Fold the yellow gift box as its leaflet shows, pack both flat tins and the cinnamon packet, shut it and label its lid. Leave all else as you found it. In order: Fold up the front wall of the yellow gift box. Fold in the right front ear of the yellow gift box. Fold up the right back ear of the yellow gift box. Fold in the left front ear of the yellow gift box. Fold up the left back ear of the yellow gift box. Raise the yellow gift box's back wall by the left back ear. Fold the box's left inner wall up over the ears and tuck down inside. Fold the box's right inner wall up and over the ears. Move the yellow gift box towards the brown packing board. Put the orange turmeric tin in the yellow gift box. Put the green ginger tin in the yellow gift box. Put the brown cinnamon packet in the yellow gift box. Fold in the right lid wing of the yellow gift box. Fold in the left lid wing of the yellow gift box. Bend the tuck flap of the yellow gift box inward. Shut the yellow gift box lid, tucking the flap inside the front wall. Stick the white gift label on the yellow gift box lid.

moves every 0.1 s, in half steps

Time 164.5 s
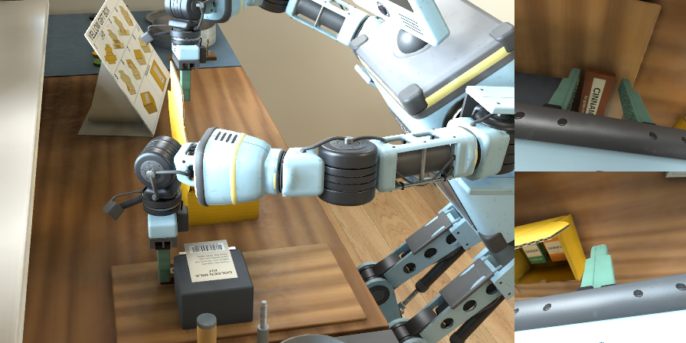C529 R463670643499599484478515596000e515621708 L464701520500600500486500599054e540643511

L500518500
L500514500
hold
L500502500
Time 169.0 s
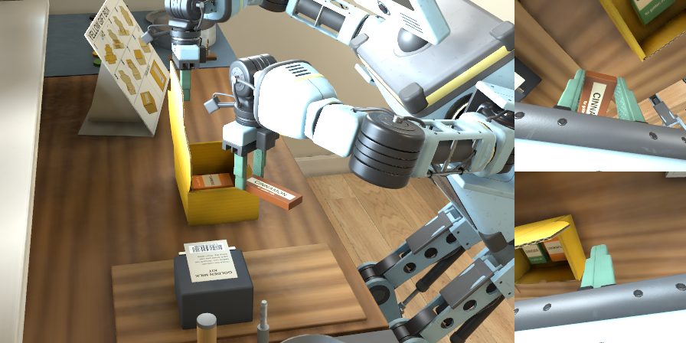C529 R463670643499599484478515596000e515621708 L501676559498600499567501574041e551627500

L470508591500538500500e446500572
L462508594500538500500e448500579
L462508594500538500500
L462508594499538502500
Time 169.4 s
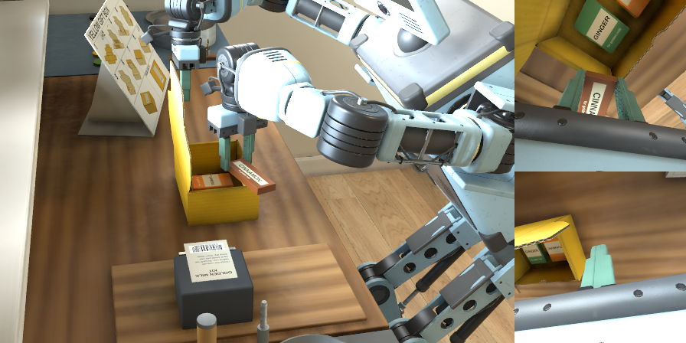C529 R463670643499599484478515596000e515621708 L493678579499600500586501552041e540627517

L462508594499536502500
L462510590500536500500
L465514584499534502500e475508590
L476532560499524502500e483516563
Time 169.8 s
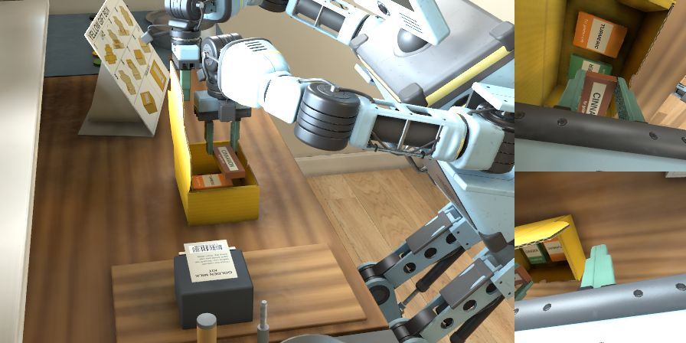C529 R463670643499599484478515596000e515621708 L486680597499600500596501529041e532630538

L487552530499512502500e489528530
L494566508e493530505
L497566500502500501500
L501560498
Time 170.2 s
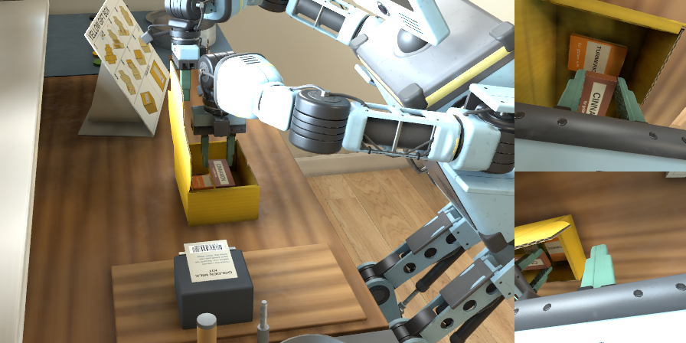C529 R463670643498599484478515596000e515621708 L484693603498600499598502521041e531636541

L501548498
L500534500
L500522500500500500513
L500510500
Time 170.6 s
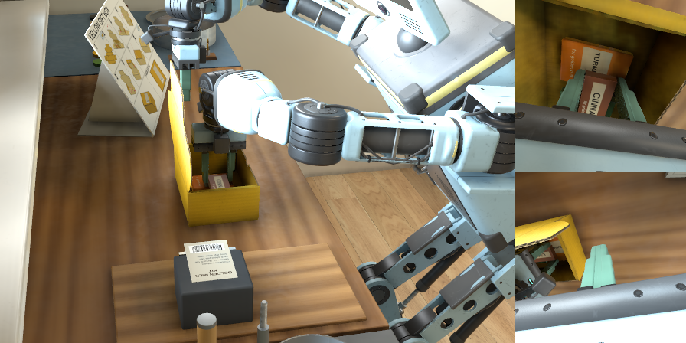C529 R463670643499599484478515596000e515621708 L484701603498600500598502521049e530641541

hold
hold
hold
hold
L500480500
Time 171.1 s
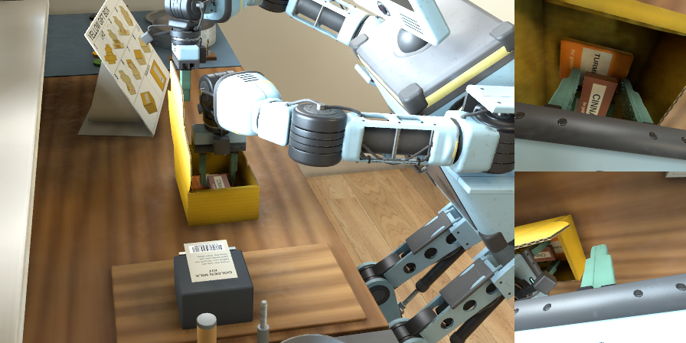C529 R463670643499599484478515596000e515621708 L484702603498600500598502521054e530641541

L500456500
Re500500500 L500428500e505458504
L501410498500498500500e509448502
L510416485499482502500
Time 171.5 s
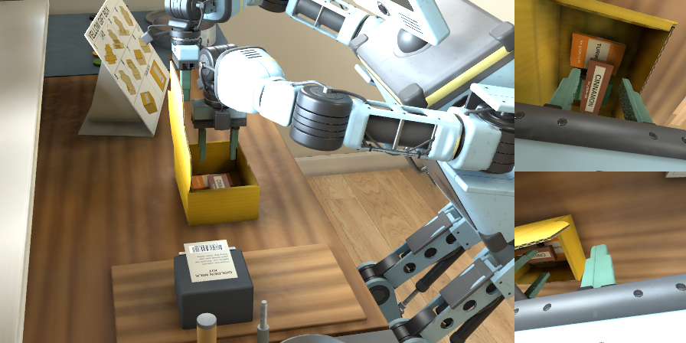C529 R463670643499599484478515596000e515621708 L484685603498600500597502524054e531633541

L519436466500464503500
L532462443502438507500
L542482427504418508497e531474412
L545494421507408508500e535476413
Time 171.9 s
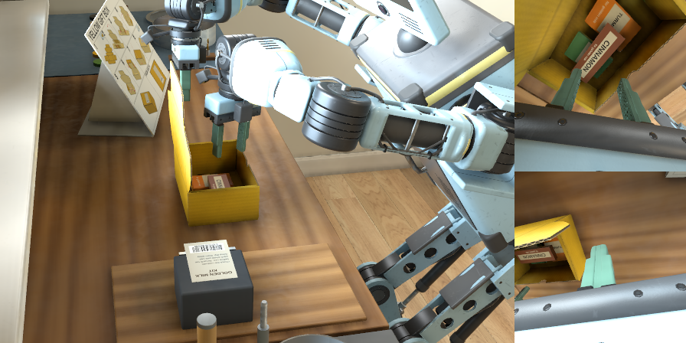C529 R463670643499599484478515596000e515621708 L491678589492600499573506568051e536626527

R498500499 L538500428507408508494e538480423
R484504495500500497500 L530506439507410508500e533488439
R463506489501500493500 L520510455509416507492e527490455
R445510482500500490500 L514514460509420507500
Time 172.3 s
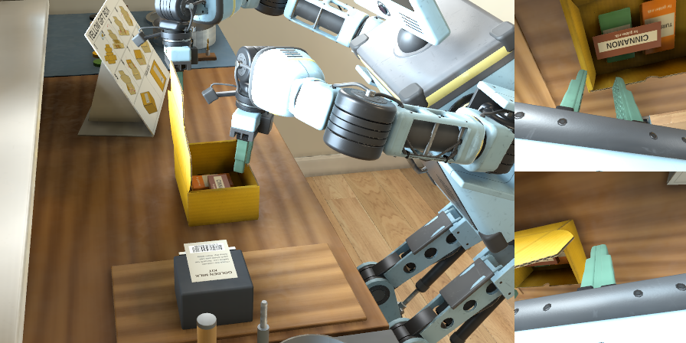C529 R459670642501599484479516596000e513622704 L497679578488599498523505597037e544623513

R434512477499500489500 L510514465509426507495
R448512466493500487500 L510526475506444505500
R474510452483500486500 L507540485503468502486
R501508450476500489500 L502548494502486501500
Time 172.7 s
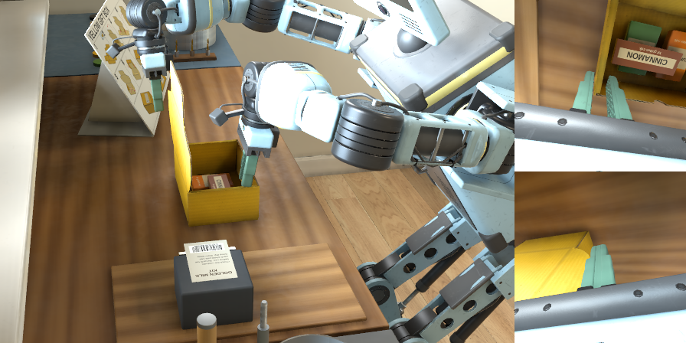C529 R449673632512596475481527594000e507628688 L499686572485599496480501598018e546625508

R521504458475500493500 L501550498502494501490
R536502477482502504500 L500540500
R545500497489504514500e523488584 L500532500e495508503
R551500507492504519500 L500532500
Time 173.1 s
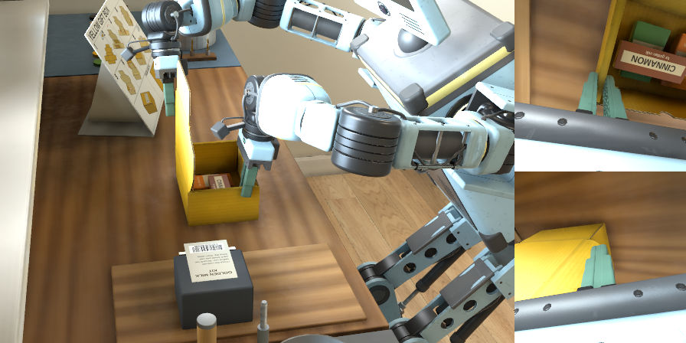C529 R456673629509593465481536591000e509629698 L499691572483599497478500598010e546628507

R555502498495506526500 L501524498
R560502481495506532500 L501518498500502497497
R559500460497504530500
R548500446501504528500
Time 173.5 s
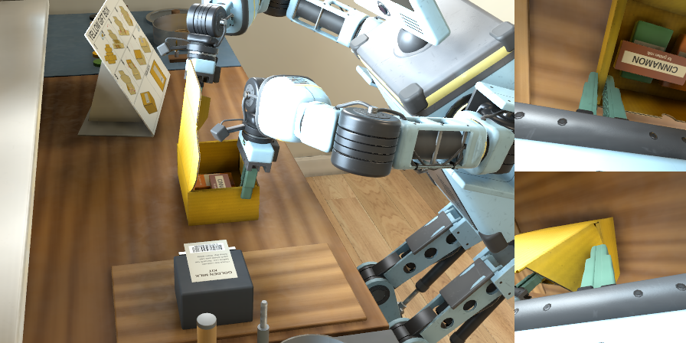C529 R469673624483591462477534591000e515625712 L499692572484599497480500598009e546628507

R531500435505504527500e498464468
R512500430506504525500
R493500431507504523500
R477502439506504522500
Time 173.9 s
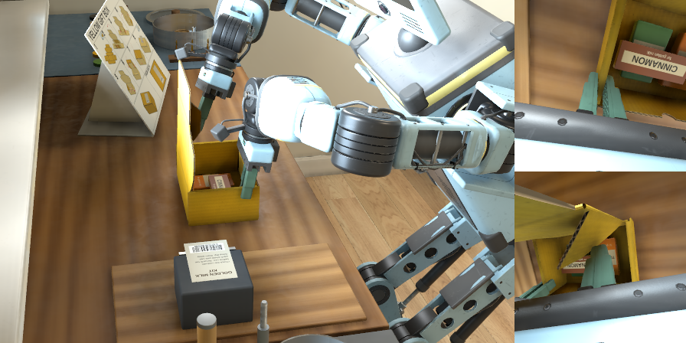C529 R470673610465588468475524594000e513619702 L499692572484599497479500598009e546628507

R467502451505504517500
R466502466503502510500
R470502479501500506500
R479500488
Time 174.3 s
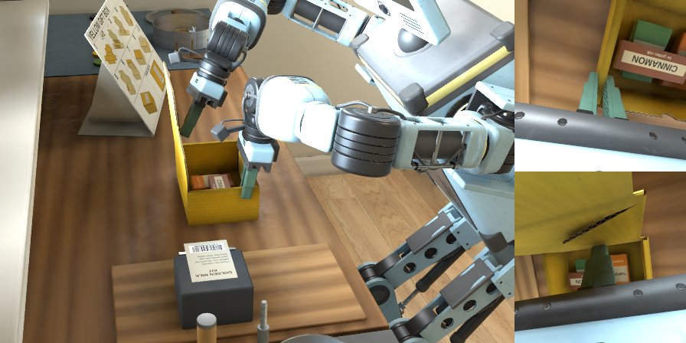C529 R465673604459586469474521594000e511618693 L499692572484599497479500598009e546628507

R488500496
R498500499
R516500502504500495500
R533500506506500489510
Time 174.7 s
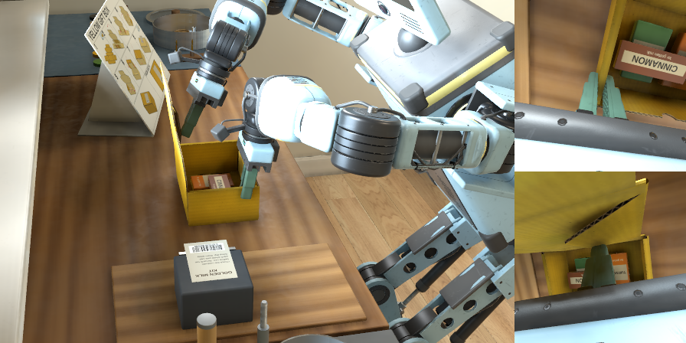C529 R466673604461587471475520595000e511618692 L499692572484599497479500598009e546628507

R554498512510500485506e509480502
R568500523515500481511e512476504
R573504537519500479500e511480509
R568508546520502478516
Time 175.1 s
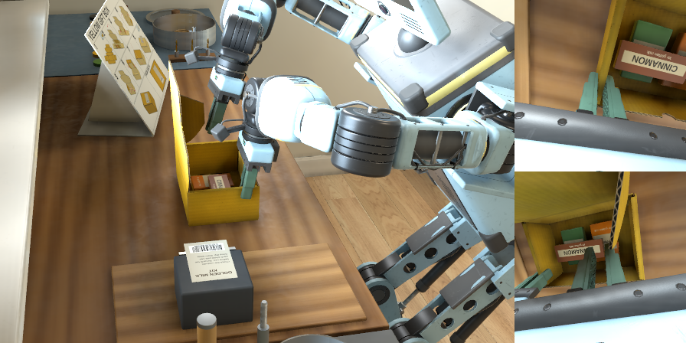C529 R481673610473594481477513596020e513614694 L499692572484599497479500598009e546628507

R552506541516502482500
R535506530513500487500e501504511
R516504515e498508506
hold
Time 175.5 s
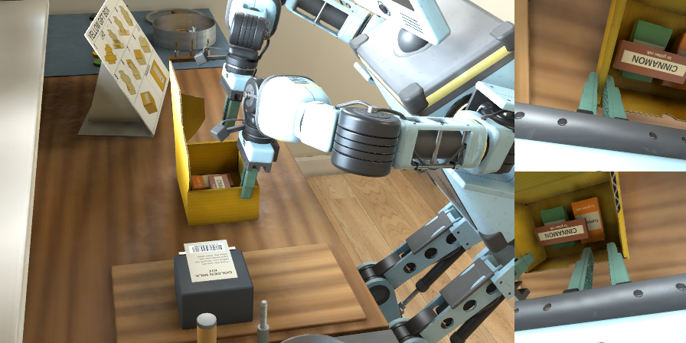C529 R487674615480597488478508597020e514614696 L499692572484599497479500598009e546628507

R500502500
hold
R499502502500500500505 L500514500500500497507
R497508513503502502500 L500512500
